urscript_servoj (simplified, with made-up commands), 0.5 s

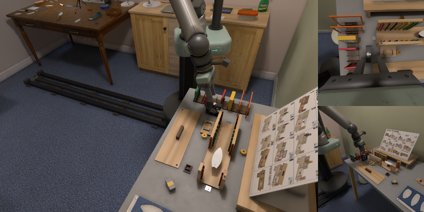R joints 38 44 45 108 -22 32 -56, 571 24 109, 16 29 -94, 93 -36 5, 36. Torso joints 458. Base. Camera 1229 -146 671, -73 -6 -68, -2 100 -6
servoj([0.6712, 0.7619, 0.7825, 1.8772, -0.3893, 0.5547, -0.9696])
rq_move(172)
set_torso([0.458])
set_base([0.000, 0.000, 0.0000])

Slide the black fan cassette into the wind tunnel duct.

servoj([0.6729, 0.7720, 0.7721, 1.8960, -0.3630, 0.5387, -0.9332])
